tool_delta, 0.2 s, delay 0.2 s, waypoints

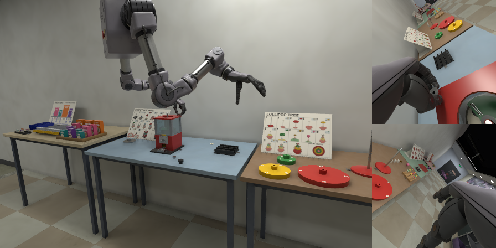R 284 90 993, 19 92 -34, 90 -30 -32, 96, tips 15 -12 123, 26 105 124, 5 106 125, -16 106 122, -40 102 103. L -60 256 1702, -1 100 1, -95 -1 31, 14, tips 16 -32 124, 22 -61 124, 5 -63 124, -12 -42 56, -28 -40 51. Base. Camera 524, -1 20 98, 100 4 0

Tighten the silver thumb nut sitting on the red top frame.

R500501500t500500500 L499500500501501607486t502473488i499510496m500513494r500500500l500500500 B500500500
